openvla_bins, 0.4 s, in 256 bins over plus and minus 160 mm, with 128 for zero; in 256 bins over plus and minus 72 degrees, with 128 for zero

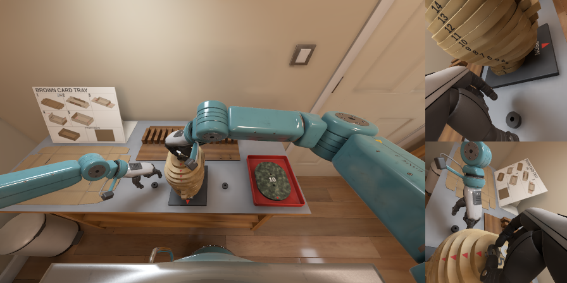R -102 55 470, -2 65 76, -86 -39 32, 9, tips 18 31 106, 18 64 107, 6 45 64. L -264 169 605, 0 66 75, -82 43 -38, 43, tips 15 -7 125, 15 -86 126, 6 -43 75. Base. Head 0 49. Camera 622, 0 -66 -75

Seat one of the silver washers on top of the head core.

127 130 129 128 128 128 0 128 128 128 128 128 128 128 128 128 128 128 128 128 128 128 114 128 128 128 128 128 128 128 128 128 128 128 128 128 128
